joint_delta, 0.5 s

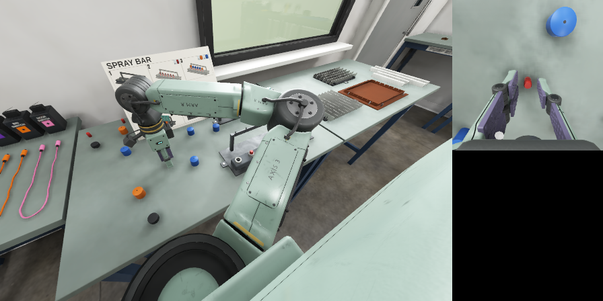R joints 68 106 -78 121 -70 92 -34, 620 -27 31, 0 0 -100, -100 1 0, 30. Torso joints 586. Base. Camera 224 -39 454, 58 -34 -74, -50 -87 0

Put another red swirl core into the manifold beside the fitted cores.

R500500500500500500500470 B500500500
